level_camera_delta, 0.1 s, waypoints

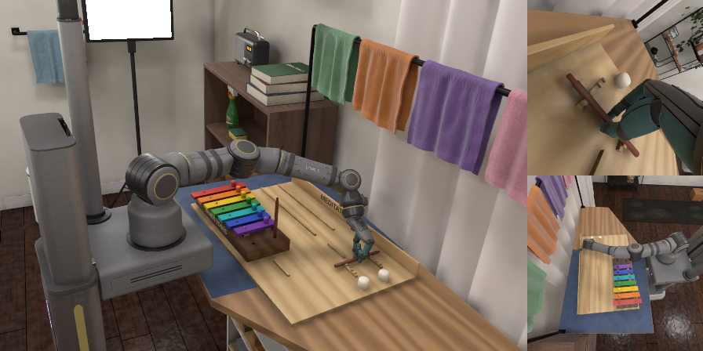R 304 808 1147, -13 99 -7, 49 0 -87, 1, tips 13 29 105, 13 48 107, 5 37 62. Base. Camera 838, 2 44 90, 100 -4 0

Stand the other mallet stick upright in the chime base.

R500500500500500500499t500502499i501494499m500500500 B501500500
